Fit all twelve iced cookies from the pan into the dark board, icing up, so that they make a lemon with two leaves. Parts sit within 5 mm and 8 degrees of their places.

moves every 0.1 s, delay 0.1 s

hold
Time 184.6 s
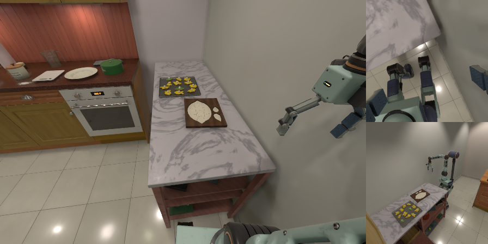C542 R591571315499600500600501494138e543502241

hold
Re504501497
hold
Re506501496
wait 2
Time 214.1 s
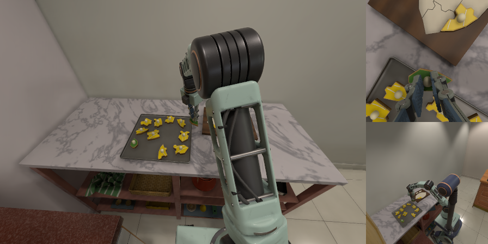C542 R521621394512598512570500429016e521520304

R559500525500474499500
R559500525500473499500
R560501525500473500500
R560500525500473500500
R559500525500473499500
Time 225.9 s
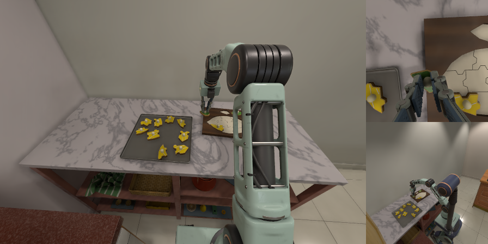C542 R541621414498598517599500512016e542529317

R555501527500488500500
R552503526500488500500
R548504524501489500500
R537507519501492500500
R528508514501494499500
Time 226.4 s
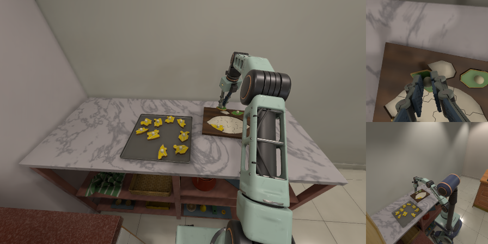C542 R568623427494599516595501532016e557548329

R515509509
R507509504
R502508501500499500500
R501507501
R500506501
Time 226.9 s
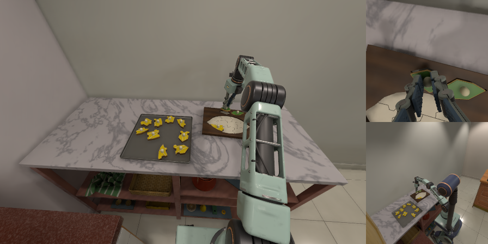C542 R572628429494599516593500536016e560554332

R499503500
R499501500
R500501500
hold
hold
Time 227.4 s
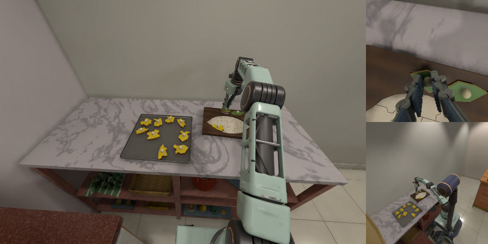C542 R572629429494598516593500536016e560554332

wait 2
R499501499500499500500
R499502499
R500503499
R500504500
R500504500
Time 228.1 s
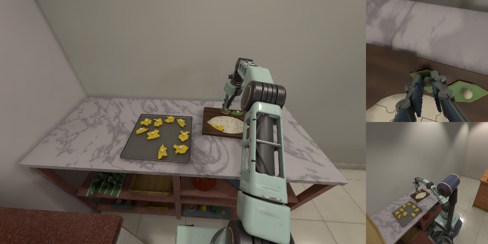C542 R572630429494598516593500536016e560553332

R500504500
R500504500
R500505500
R500505500
R500503499
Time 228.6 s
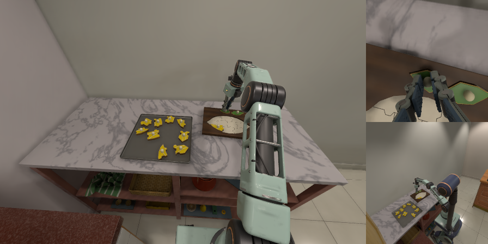C542 R572633429494598516593500536016e560554332

hold
R500501500
hold
hold
R500501500500500500511
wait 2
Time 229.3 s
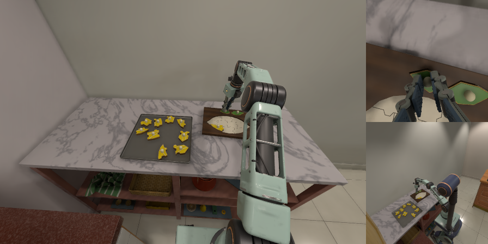C542 R572633429493598516593500536016e560554332

hold
R500499501
R500497501
R500493500
R499486499
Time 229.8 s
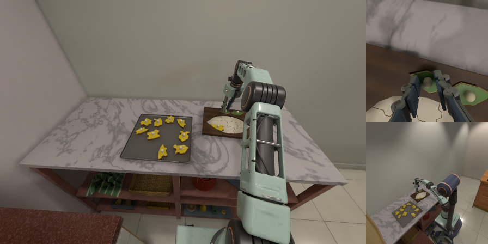C542 R572632429493598516593500536027e560554332

R495481499500502500500
R489478498499504500500
R477480495499508500505
R463483492499512499500
R450489488498516499500
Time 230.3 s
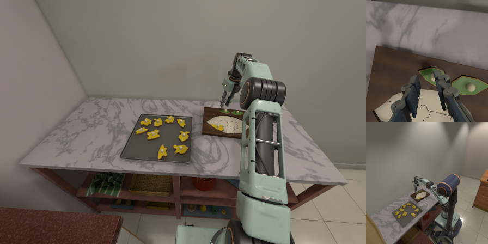C542 R565622427495599516596500528029e553546329

R440495487497520500500
R437499486497522500500
R436500486497522500500
R435500486497522500500
R435500486497523501500
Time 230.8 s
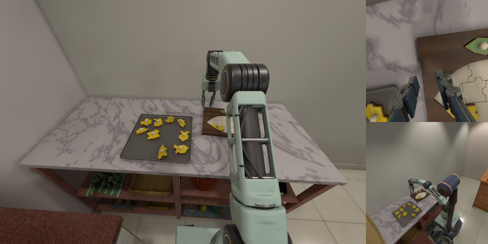C542 R532620420501599511599500490032e533538324

R436500485497523502500
R436500486497522502500
R436501486497522502500
R436501486497522502500
R437503486497522502500
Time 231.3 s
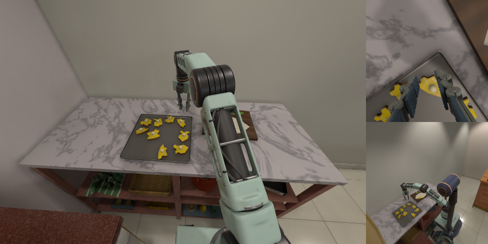C542 R497620411503600505586500450032e515542323

R440507487498521502500
R448511489499518502500
R458513491499515502500
R472511494499510502500
R485507497500505502500
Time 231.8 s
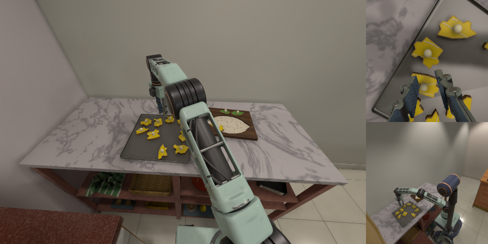C542 R471624405502600501566499425032e504550324

R494503499500502501500
hold
hold
hold
R496507499
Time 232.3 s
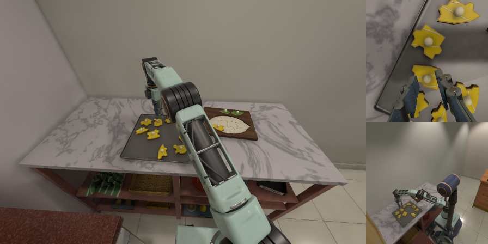C542 R466626404500600500563500422032e502552324

R492515497
R493519497
R498518499
R501513501
R500508501
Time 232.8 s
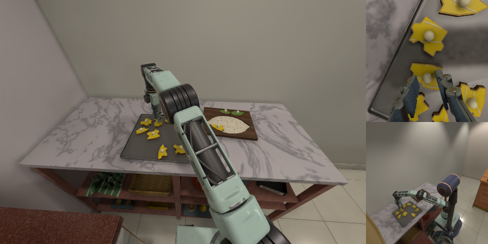C542 R464634403500600500563500422032e501554324

R500503500
hold
hold
R500499500500500500482
hold
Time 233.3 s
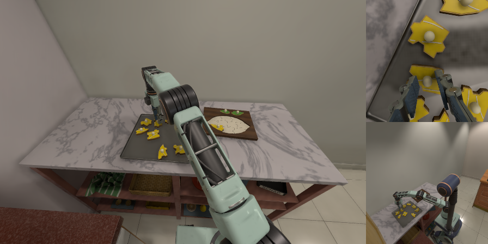C542 R464636403500600500563500422032e501554324

hold
hold
hold
hold
R500499500
R500496500
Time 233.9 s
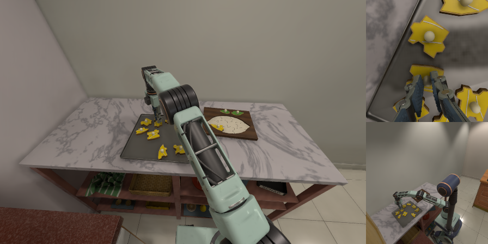C542 R464635403500600500563500422016e501554324

R500490500
R501484500
R505479500500499500500
R511476501500497500500
R523478502500492500500
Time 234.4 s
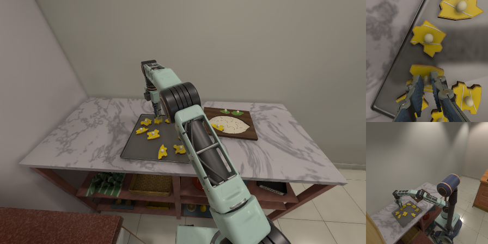C542 R466626403500600500564500423016e502550323

R535483503500488500500
R548490504499485500500
R555496505499482500500
R560499505499481500500
R561500505500481500500
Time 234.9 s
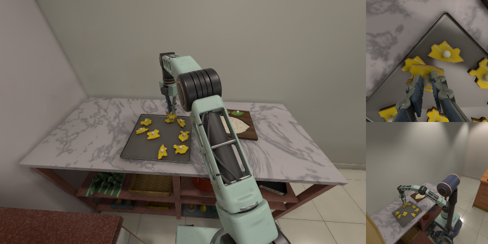C542 R492621406500600500584500445016e516540322

R560500505500480499500
R560500506500480499500
R560500506499481499500
R560500505499481500500
R560500505500480500500
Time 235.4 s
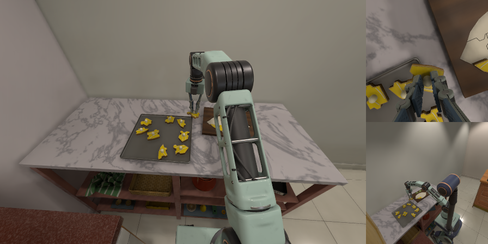C542 R522621409500600500597500476016e529537323

R561500506500480499500
R560499506500480499500
R560501505500480499500
R557502504500482500500
R551504505500484500500
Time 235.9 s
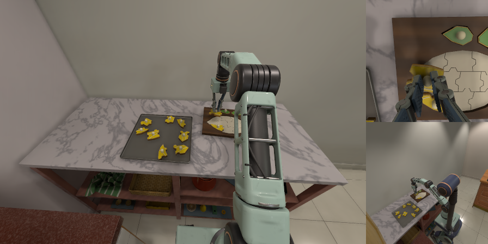C542 R557622413500600500599500516016e549540326

R540507504500487499500
R527509503500490499500
R514509502
R507510501500498500500
R502509500
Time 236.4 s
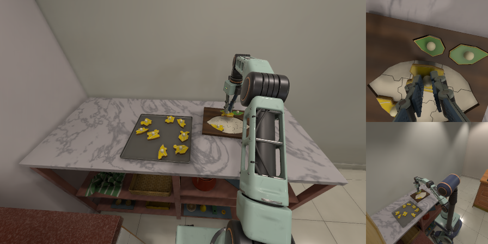C542 R571626414500600500595500531016e556545328

R500507500
R499505500
R499504500
R500502500
hold
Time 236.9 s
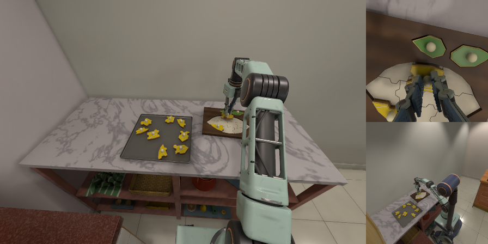C542 R571629414500600500595500531016e556546328

hold
R500500500
R500501500
R501502500
R501504500
R500505500
R499505500
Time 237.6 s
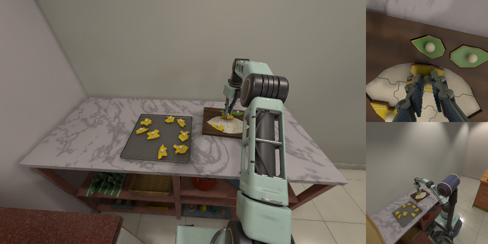C542 R571631414500600500595500531016e556547329

R500504500
R500504500
R500504499
R500505500
R500503500
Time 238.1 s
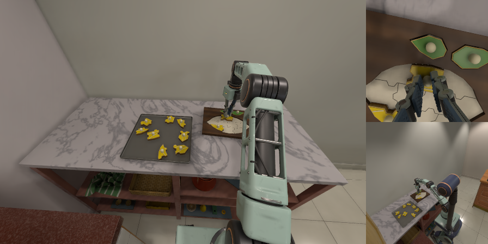C542 R571633414500600500595500531016e556547329

hold
hold
R500501500500499500511
hold
R500501500500500500500
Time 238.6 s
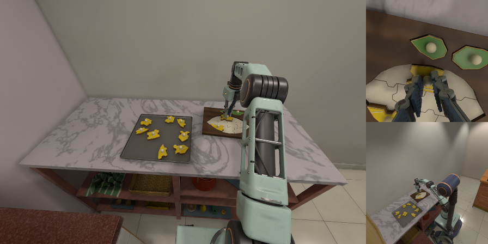C542 R571633414500600500595500532022e556547329

hold
R500499500
R500497500
R500492500
R500487500
R497482498
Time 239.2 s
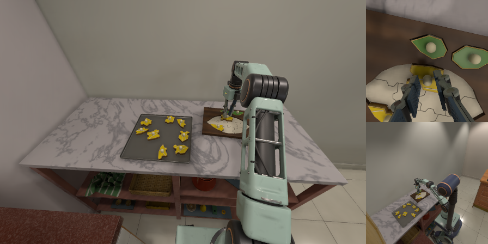C542 R571632414500600500595500531027e556547329

R491478494
R481479488500499500505
R470484481500498500500
R461490475500498500500
R453495470500497500500
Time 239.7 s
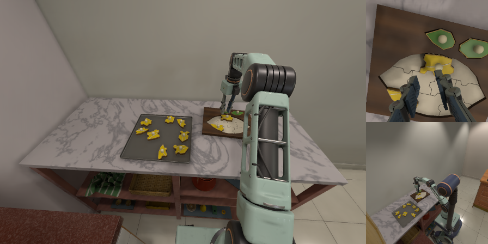C542 R563622409500600500594500533032e552537323

R448498467499497500500
R447500466499497500500
R447500466499497500500
R448499466499497501500
R448500467499497501500
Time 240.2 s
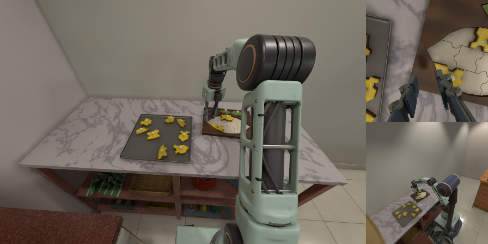C542 R534621389500600500592499538032e539519305

R448500467
R447500467500498500500
R447500466500497500500
R448500466499496501500
R448500467499497501500
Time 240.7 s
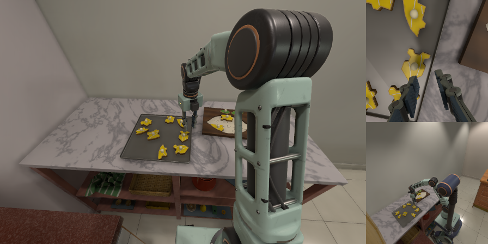C542 R505621371500600501590499543032e531513294

R449502468500497501500
R451506469500497500500
R457510472499498500500
R465512478499498501500
R478511486
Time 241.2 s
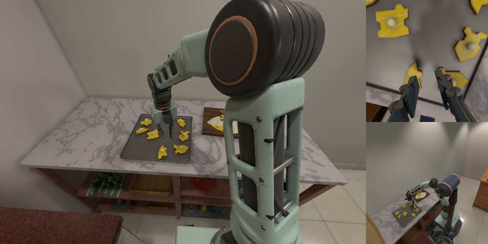C542 R480624354501600500588499547032e523512290

R489507492
R495503497
hold
hold
hold
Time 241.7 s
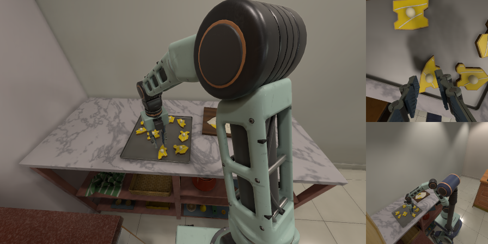C542 R475626351500600500588500548032e522512290

R502507496
R504515493
R504519495
R502518498
R500514500
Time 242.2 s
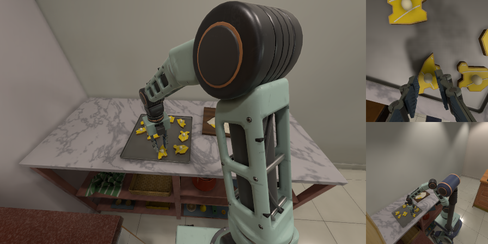C542 R476633349500600500588500548032e522513291

R499507500
R500503500
hold
hold
R500500500500500500482
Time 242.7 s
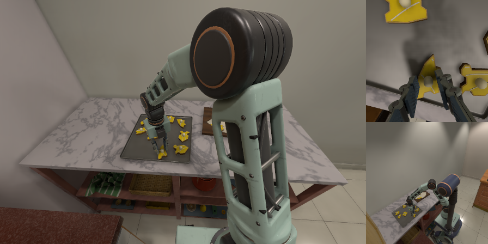C542 R476636349500600500588500548032e521514293

hold
hold
hold
hold
hold
R500498500
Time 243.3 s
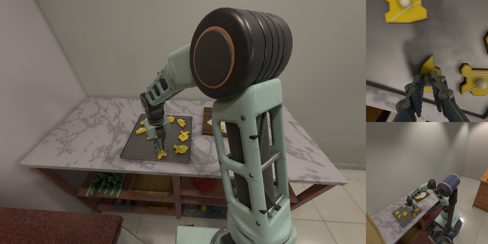C542 R476636349500600500588500548016e521514293

R500495500
R500490500
R501484500
R504479502500502500500
R510476506500506500500
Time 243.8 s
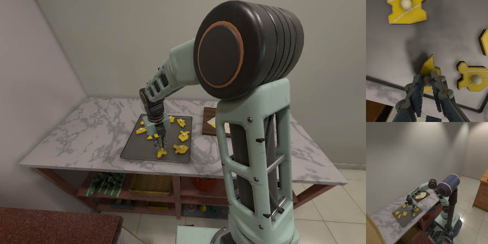C542 R477629349500600500588500547016e522512290

R522479512500512500500
R533484517500518500500
R544491522500524500500
R552496527500528500500
R556499529500530500500
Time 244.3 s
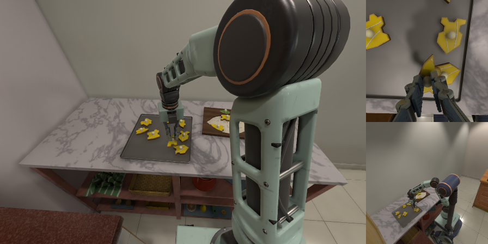C542 R496621359499600500599501512016e528510288

R557501529500531499500
R556500529500531499500
R556500529500531500500
R557500529500531500500
R556501529501530499500
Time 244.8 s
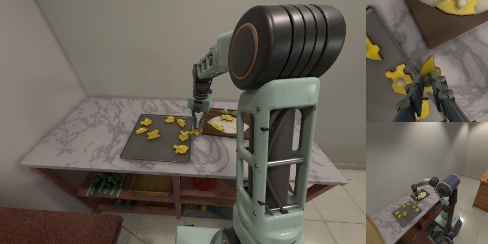C542 R527622376499600499589500454016e534514297

R556500529501530499500
R555500529501531500500
R557500530500531500500
R557500530500531499500
R556500529501531499500
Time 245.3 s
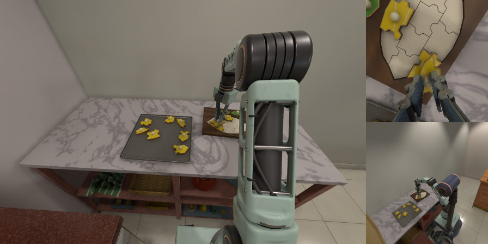C542 R558622392499600499549499413016e541524311

R555501528501530499500
R554502528501529499500
R548505526501526499500
R536507519501520500500
R526509514501514500500
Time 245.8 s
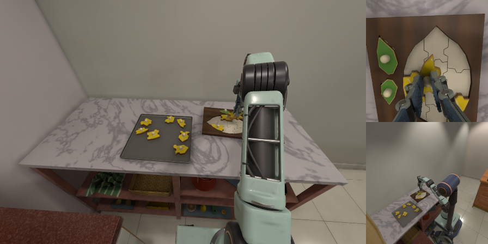C542 R584624406499600499500499400016e553541326

R514509508501508499500
R505509504
R501508501
R500507500501500500500
R500505500
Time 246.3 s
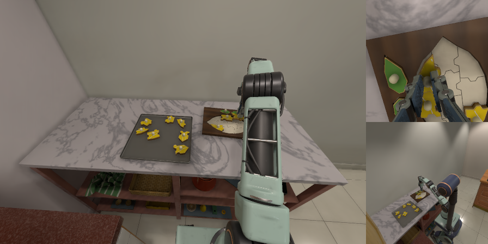C542 R588628409500600500493500400016e555545328

R500503500
R500502500
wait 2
R500500500
R499501501
R499502502
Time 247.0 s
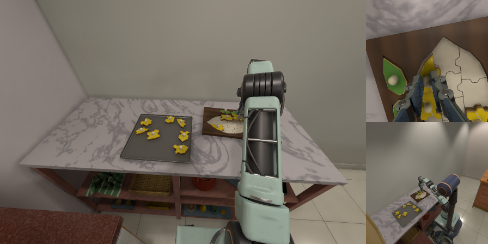C542 R588630409500600500493500400016e555545328

R499503502
R500504501
R500504500
R500504500
R500504500
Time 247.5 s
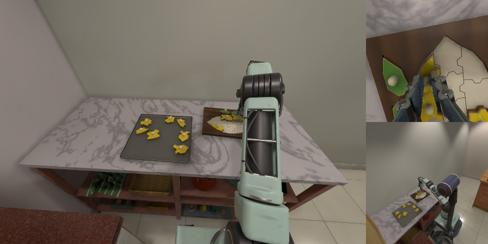C542 R587632409500600500493500400016e555546329

R500505500
R500505500
R500504500
hold
hold
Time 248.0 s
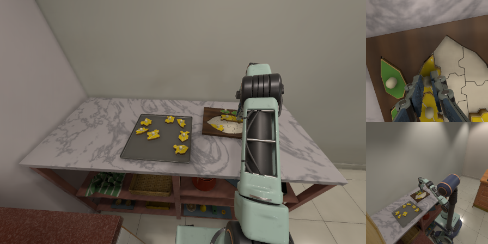C542 R587634409500600500493500400016e555547329

R500500500
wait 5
R500500500500500500511
hold
hold
hold
R500499500
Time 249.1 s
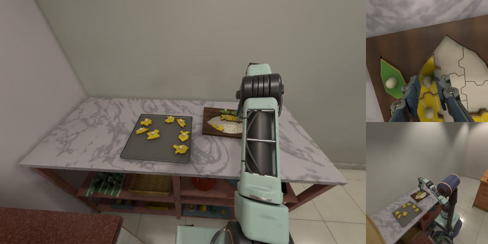C542 R587634409500600500493500400027e555547329

R500498500
R500493500
R500487500
R496481499
R489478498
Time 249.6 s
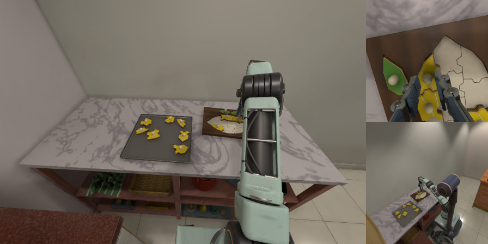C542 R587630409500600500493500400027e555546329

R478479497500499500505
R465484495500498500500
R452490493500497500500
R444495491500497500500
R440499490499497500500
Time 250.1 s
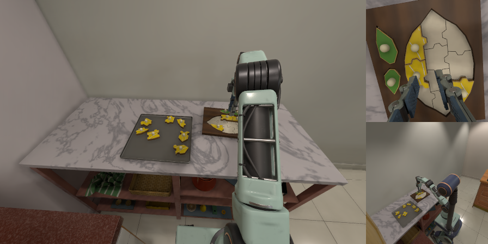C542 R566621406500600501497501400032e543534322

R438500490499497500500
R437500490500496500500
R438500490500496500500
R438500490500497501500
R437500491500497501500
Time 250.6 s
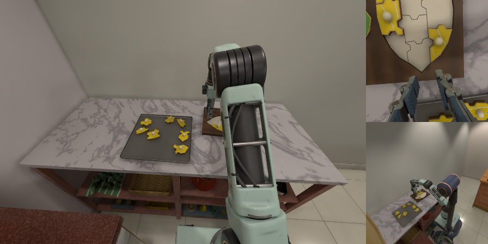C542 R532621400500600501503501400032e528528314

R438499491500497500500
R439500490499497500500
R439501490499497501500
R438500491500497501500
R437500491500496500500
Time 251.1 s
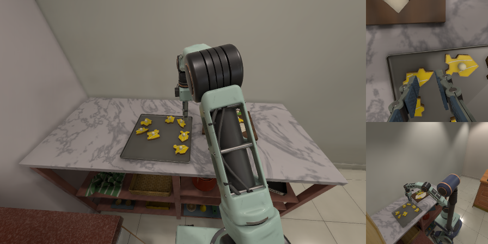C542 R498621394500600500509500400032e515528310

R438500491500496500500
R438500491500497501500
R439500490500497501500
R439503490500497501500
R440506491500497500500
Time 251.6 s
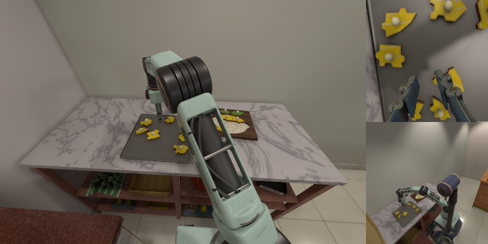C542 R468621389500600500515500401032e504532310

R448509492500497500500
R459512494
R473511496500499501500
R486507498500499501500
R495503499
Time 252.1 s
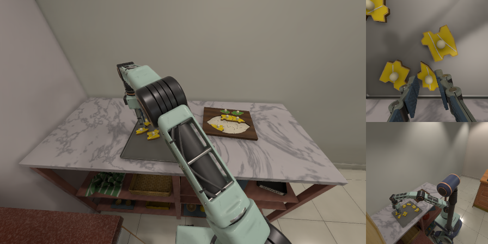C542 R446626385501600500518499402032e492544311

hold
hold
hold
R496507500
R492514500
R494519500
